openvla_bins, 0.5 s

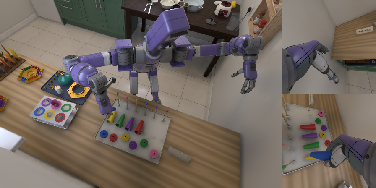R -198 91 864, -24 31 92, 38 90 -21, 34, tips 15 21 124, 24 69 126, 7 71 125, -10 43 56. L 561 -61 859, -6 56 83, -15 -82 55, 96, tips 15 12 123, 21 -106 124, 4 -106 125, -13 -107 122. Base. Camera 944, 5 -56 -83

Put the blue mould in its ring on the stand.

128 128 128 128 127 128 52 128 128 128 128 128 128 128 128 128 128 128 128 128 128 128 128 128 128 255 128 128 128 128 128 128 128 128 128 128 128 128 101 78 128
